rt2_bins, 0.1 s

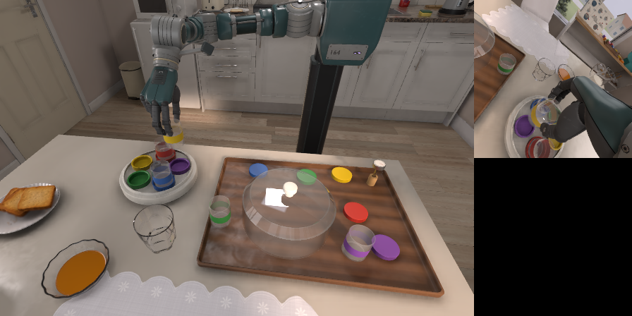R 567 -492 193, 0 -1 -100, 100 -7 0, 46, tips 16 16 124, 24 77 125, 7 77 125, -10 43 56, -22 42 51. Base. Camera 1086 -240 529, -76 -12 -63, -14 99 -2

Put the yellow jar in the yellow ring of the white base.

0 126 110 128 128 128 128 172 128 128 128 128 128 128 128 128 128 128 128 128 128 128 128 128 128 128
